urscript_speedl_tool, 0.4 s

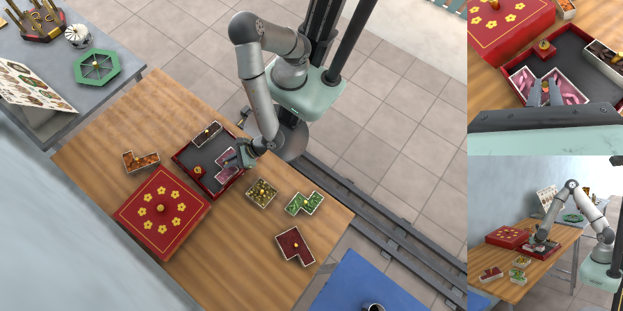R -24 1066 419, -72 68 -13, -17 0 98, 12. Base. Camera 1141, 0 92 39, 100 0 0

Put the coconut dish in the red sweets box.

speedl(in_tool([-0.019, -0.001, 0.018, 0.00, 0.00, 0.00]), a=5)
rq_move(255)
set_base([0.000, 0.000, 0.000])
